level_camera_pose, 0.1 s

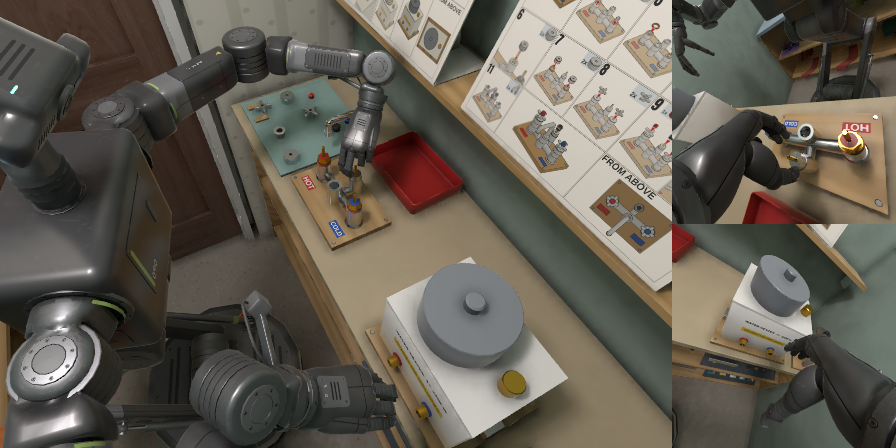R -3 598 114, -1 100 0, 99 1 17, 96, tips 15 -12 123, 21 106 124, 4 106 125, -13 107 122, -28 104 102. L 28 704 669, 0 100 0, 40 0 91, 45, tips 15 -17 125, 24 -77 126, 6 -77 126, -10 -40 66, -22 -40 59. Base. Camera 834, -2 82 57, 100 2 0
R499650278499600500599501517096t500500500i500500500m500500500r500500500l500500500 L507676417500600500540500591045t500500500i500500500m500500500r500500500l500500500 B500500500

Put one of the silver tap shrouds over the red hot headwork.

L497669419500600500532500595053t500504500i500496500m500496500l501500501
